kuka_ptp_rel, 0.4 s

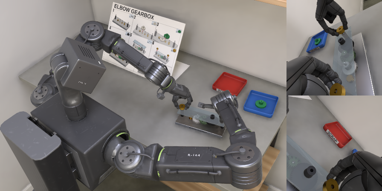R joints 117 66 -122 116 73 -49 41, 515 -256 921, -2 -1 -100, 96 28 -2, 18, tips 13 24 104, 21 54 105, 5 55 105, -8 34 48, -18 34 44. L joints 109 15 -111 106 72 -46 59, 471 -89 921, -1 1 -100, -71 70 1, 18, tips 12 -25 104, 21 -54 105, 4 -55 105, -8 -34 50, -18 -34 44. Torso joints 642. Base. Camera -303 -671 1909, 51 52 -69, 66 -75 -8

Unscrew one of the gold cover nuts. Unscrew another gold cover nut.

R: PTP_REL {A1 -10.68, A2 -3.84, A3 10.79, A4 -18.65, A5 43.27, A6 -10.37, A7 -76.01}
R: GRIP(2.9)
R: SET_ring({ring_x -0.4, ring_y 1.0, ring_z -0.9})
R: SET_little({little_x -0.3, little_y 1.0, little_z -0.9})
L: PTP_REL {A1 3.41, A2 -14.09, A3 -1.15, A4 -6.98, A5 6.57, A6 -25.73, A7 42.63}
L: GRIP(2.7)
L: SET_ring({ring_x 0.1, ring_y -0.5, ring_z -1.5})
L: SET_little({little_x -0.2, little_y -1.0, little_z -0.6})
